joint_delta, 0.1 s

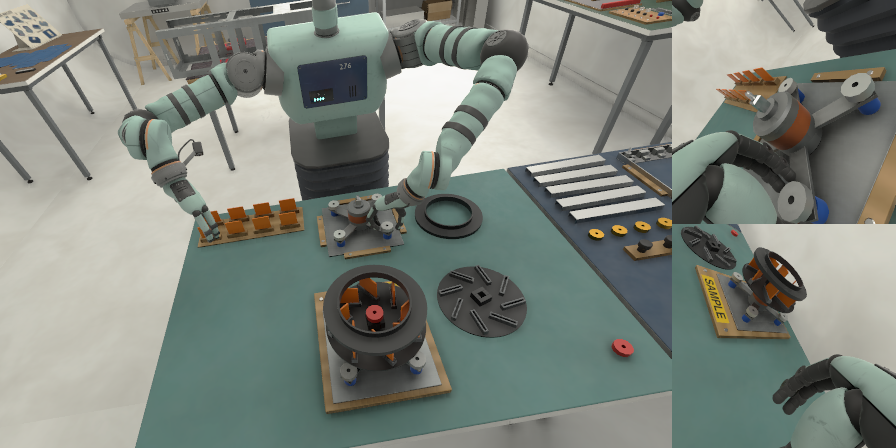R joints 41 75 -15 105 -122 83 159, 529 -333 172, 0 0 -100, 87 49 0, 42, tips 13 12 104, 20 66 105, 6 67 105. L joints 104 47 -112 90 -43 48 84, 475 62 44, -1 1 -100, 34 94 1, 36, tips 13 -15 104, 20 -64 105, 5 -64 105. Torso joints 206. Base. Camera 1098 -89 644, -74 3 -67, 13 99 -10

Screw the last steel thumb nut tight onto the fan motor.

R499499499499500499499499t500500500i500500500m500500500 L584516380624589196813501t500501500i500500500m500500500 B500500500
